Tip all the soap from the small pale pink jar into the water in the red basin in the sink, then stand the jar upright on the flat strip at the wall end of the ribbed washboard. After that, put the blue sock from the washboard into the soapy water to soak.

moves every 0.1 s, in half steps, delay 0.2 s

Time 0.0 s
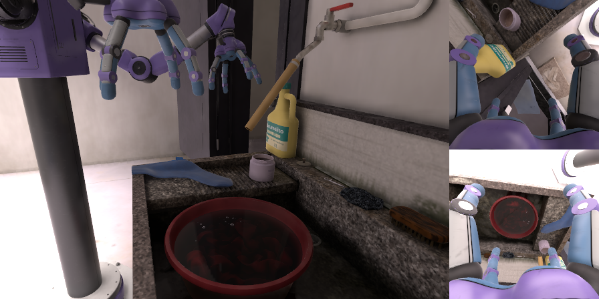C518 R462512381500600500534500594195t500390679i609500679m500609679r391500679 L514519519519595474410507457195t500610679i610500679m500390679r390500679

hold
R501502502
R501510508506506500500
R503522522516514503500
R506536536525524504500
R506546549532532508500
R507552559540540512500
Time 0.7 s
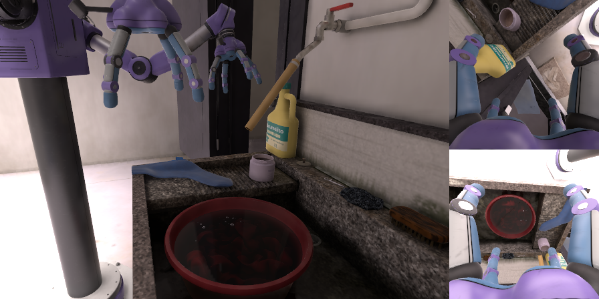C518 R462515384499600508541493591195t500390679i609500679m500609679r391500679 L514519519519595474410507457195t500610679i610500679m500390679r390500679

R510554562545546514500
R512552568547550520500
R513550565547552522500
R518546559546550525500
R517540551542548526500
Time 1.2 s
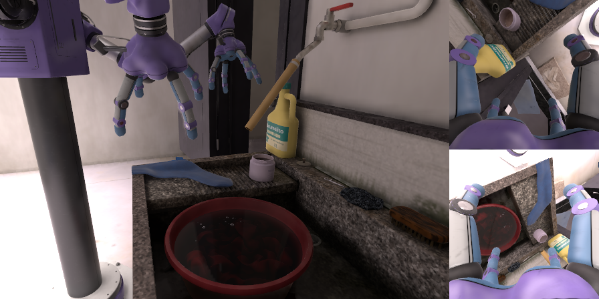C518 R464529402497588547576472558195t500390679i609500679m500609679r391500679 L514519519520595474410507457195t500610679i610500679m500390679r390500679

R518534542540544525500
R517528530532538521500
R511520521523528518500
R508514512515518512500
R504506507508508506500
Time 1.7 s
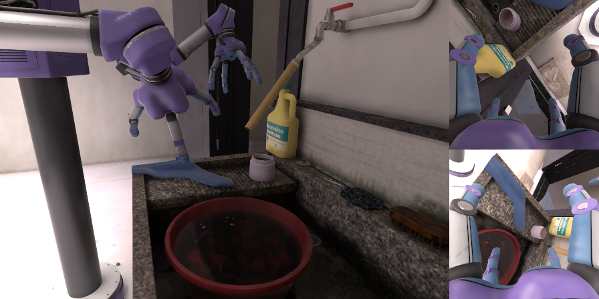C518 R469538415505566575597479513195t500390679i609500679m500609679r391500679 L514519519519595474410507457195t500610679i610500679m500390679r390500679

R501502502
hold
hold
R508512518500510500500t500512500i488500500m500488500r512500500
R517524539501520504500
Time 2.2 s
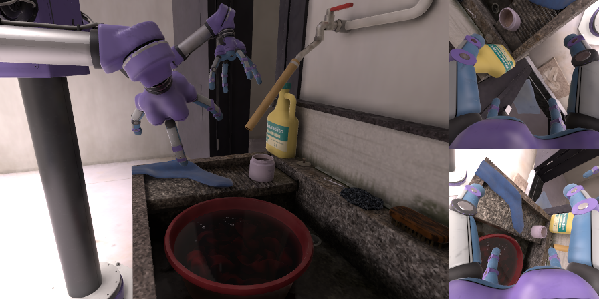C518 R470539416506562578598483506195t500390679i609500679m500609679r391500679 L514519519519595474410507457195t500610679i610500679m500390679r390500679

R522534554500526506500t500510500i489500500m500489500r511500500
R527538563500530506500t500506499i490500499m500490499r510500499
R529540568501536504500t500505500i489500500m500489500r511500500
R532542569501538504500t500505500i489500500m500489500r511500500
R532542569502536506500t500507500i488500500m500488500r512500500
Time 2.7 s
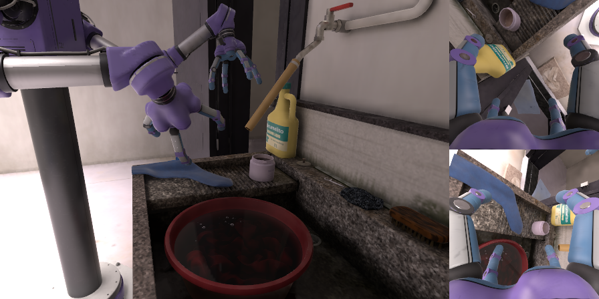C518 R476547429520562576598487485168t500405679i592500679m500592679r408500679 L514519519519595475410507457195t500610679i610500679m500390679r390500679

R532540569502536506500t500508500i489500500m500489500r511500500
R531538568500536506500t500509500i489500500m500489500r511500500
R531536566500536506500t500509500i488500500m500488500r512500500
R532534563500534506500t500509500i489500500m500489500r511500500
R532534559498534507500t500509500i495500500m500495500r505500500
